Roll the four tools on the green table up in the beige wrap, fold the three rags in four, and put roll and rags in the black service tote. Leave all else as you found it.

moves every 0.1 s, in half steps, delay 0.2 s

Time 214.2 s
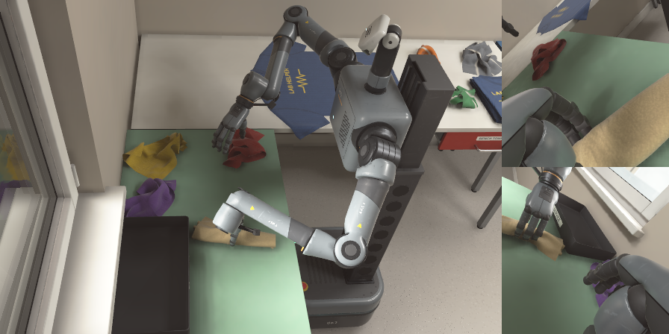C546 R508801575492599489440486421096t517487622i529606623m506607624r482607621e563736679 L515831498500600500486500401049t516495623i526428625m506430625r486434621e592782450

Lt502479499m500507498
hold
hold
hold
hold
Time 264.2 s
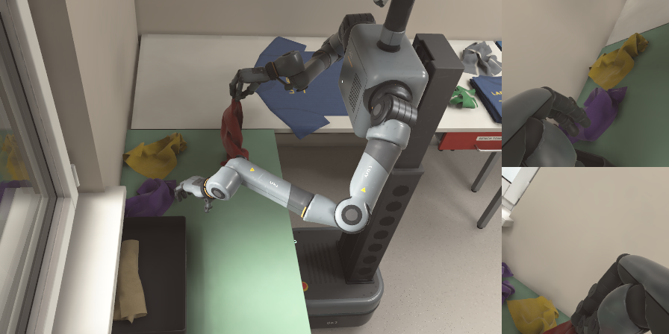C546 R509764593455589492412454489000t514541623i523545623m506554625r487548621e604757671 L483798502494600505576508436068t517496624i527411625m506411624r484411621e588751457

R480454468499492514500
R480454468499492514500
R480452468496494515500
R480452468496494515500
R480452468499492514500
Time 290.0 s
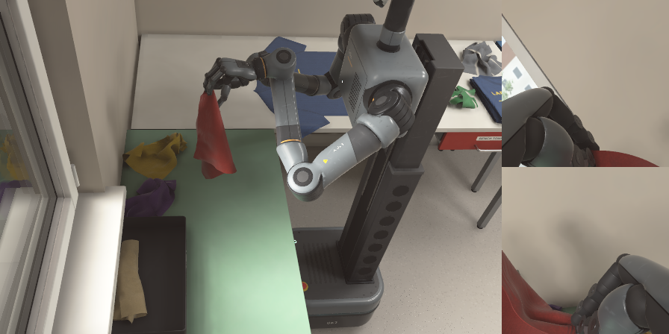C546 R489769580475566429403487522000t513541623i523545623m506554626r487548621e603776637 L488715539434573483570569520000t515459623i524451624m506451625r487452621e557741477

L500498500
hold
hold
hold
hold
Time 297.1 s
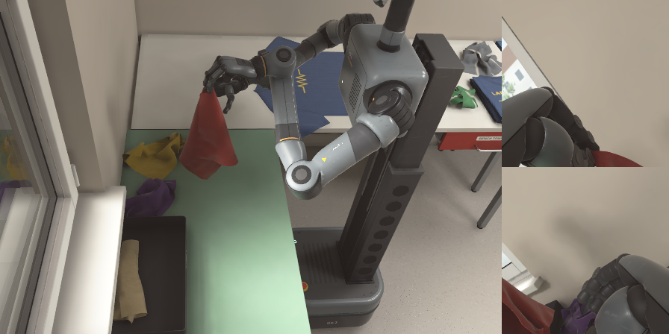C546 R493777591488534407401500512040t517518623i526575625m506575624r485575621e598747679 L488714540433572482569570519000t515459623i524451624m506452625r487452621e557740477

hold
hold
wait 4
Re494504495
Re495508493
R503500497500502500500e502512488
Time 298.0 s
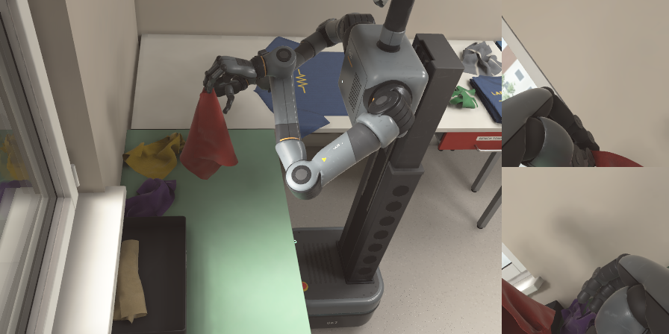C546 R493777591488534407401500512040t517518623i526575625m506575624r485575621e597746679 L488714540433572482569570519000t515459623i524451624m506452625r487452621e557740477

R506498492500508500500e510522485
R510496488500516500500e521528481
R521500478501522498500
R525502469498528499500
R522496474497528500500
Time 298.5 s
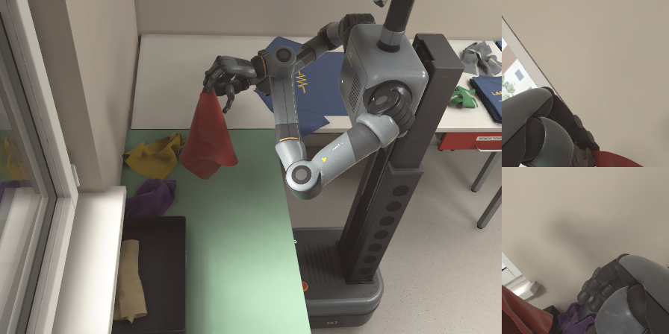C546 R493776590482534408402500519040t517518623i526575625m506575624r485575621e599749678 L488714540433572482569570519000t515459623i524451624m506452625r487452621e557740477

R518492478500526500500
R515496479501526498500
R516498477500526500500
R516496477500526500500
R516496477500526500500
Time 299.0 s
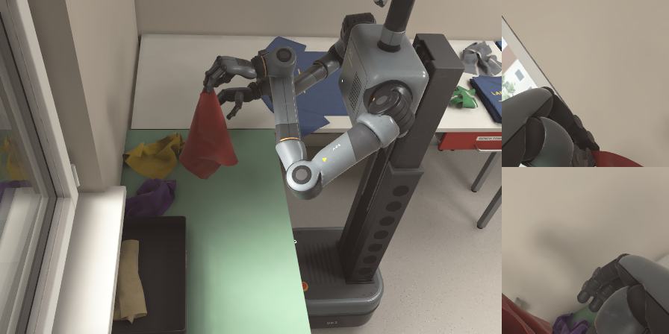C546 R498776584461534415409500542040t517518623i526575625m506575624r485575621e610761667 L488714540433572482569570519000t515459623i524451624m506452625r487452621e557740477

R512496476500526500500
R507498475500528500500e523534428
R503500474500528500500
R500502472500526500500
R498502470500526500500
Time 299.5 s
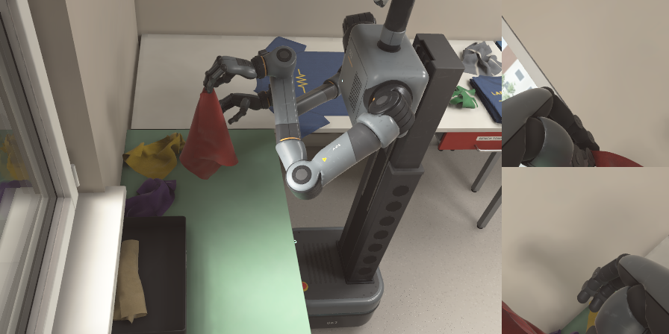C546 R501775578440534427423500563040t517518623i526575625m506575624r485575621e620771648 L488714540433572482569570519000t515459623i524451624m506452625r487452621e557740477

R500502469498526499500e495516437
R500500469498526499500e478512454
R498500470500526500500e467512465
R497502472500526500500e460510467
R493504474500522500500e458508469
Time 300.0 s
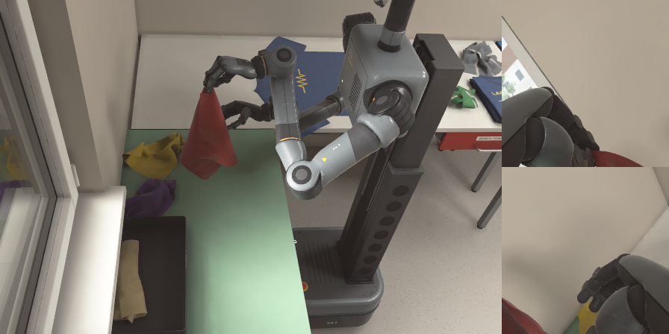C546 R500775570423534446443501582040t517518623i526575625m506575624r485575621e619776630 L488714540433572482569570519000t515459623i524451624m506452625r487452621e557740477

R481508476500512500500e462506471
R475510480e469504477
R477510487e479502485
R485506493500500500500e486500491
hold
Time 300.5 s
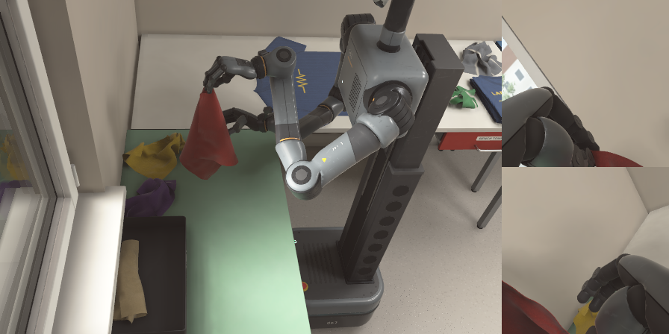C546 R496777564416534457454500589040t517518623i526575625m506575624r485575621e610779623 L488714540433572482569570519000t515459623i524451624m506452625r487452621e557740477

hold
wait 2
R497502497
R495504493
R492504491501500498500
R490506487
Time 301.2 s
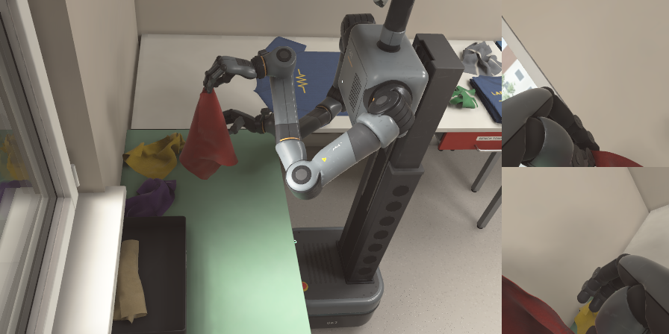C546 R494778563416534457454500589040t517518623i526575625m506575624r485575621e608779621 L488714540433572482569570519000t515459623i524451624m506452625r487452621e557740477

R489506486
R489504488
R488506490
R486506491
R485506493
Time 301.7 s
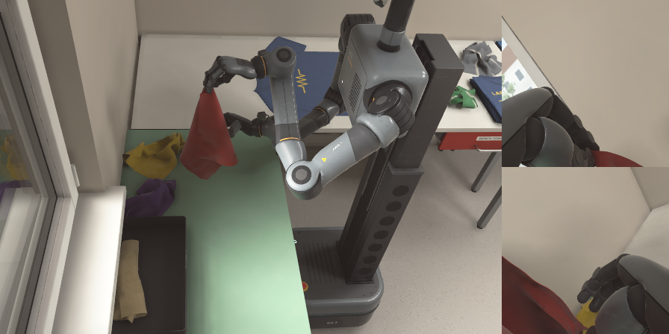C546 R492779560417535457454500589040t517518623i526575625m506575624r485575621e605779619 L488714540433572482569570519000t515459623i524451624m506452625r487452621e557740477

R485506493
R489506494
R493502496
hold
hold
